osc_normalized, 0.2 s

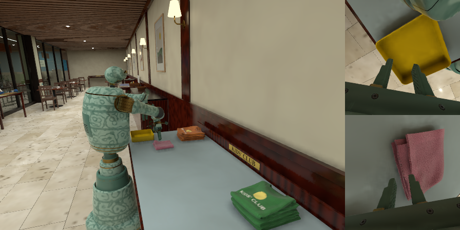R 441 -57 39, -19 -54 -82, -27 -77 58, 26. L 425 172 181, -1 1 -100, -90 -45 0, 39. Base. Camera -468 -1514 659, 57 79 -23, 81 -59 -3

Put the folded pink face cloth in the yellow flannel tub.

[0.007, 0.024, 0.019, 0.076, -0.032, 0.000, 0.52, 0.000, 0.000, 0.000, 0.000, 0.000, 0.000, 0.29, 0.000, 0.000, 0.000]
